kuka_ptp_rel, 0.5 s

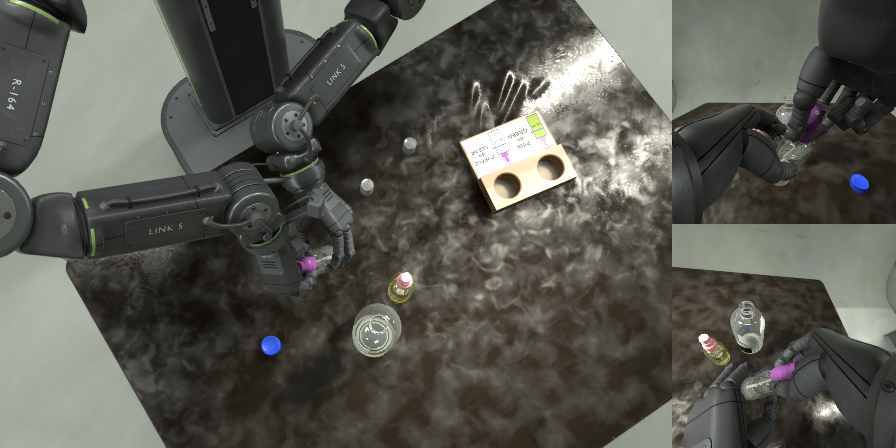R joints 86 50 -118 121 42 -60 133, 456 -148 175, -5 45 -89, 79 -53 -30, 15, tips 12 25 104, 20 52 105, 4 53 105, -8 34 49, -18 34 44. L joints 16 0 -65 95 -38 -73 111, 451 -125 143, 44 -46 -77, -85 -50 -18, 31, tips 12 -16 104, 21 -60 106, 5 -60 105, -9 -36 47, -18 -35 43. Torso joints 807. Base. Camera 662 -230 1287, -20 13 -97, 54 84 0

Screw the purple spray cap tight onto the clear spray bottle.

R: PTP_REL {A1 5.12, A2 -8.46, A3 -2.54, A4 -9.14, A5 24.06, A6 -6.52, A7 17.32}
R: GRIP(0.0)
R: SET_thumb({thumb_x 1.5, thumb_y -0.1, thumb_z 0.6})
R: SET_ring({ring_x 0.0, ring_y 1.0, ring_z -0.7})
R: SET_little({little_x -0.3, little_y 0.9, little_z -1.0})
L: PTP_REL {A1 0.99, A2 -1.21, A3 -2.54, A4 -2.10, A5 -3.18, A6 -3.56, A7 4.61}
L: GRIP(16.1)
L: SET_thumb({thumb_x 1.3, thumb_y -0.8, thumb_z -0.3})
SET_torso({t1 -0.9})
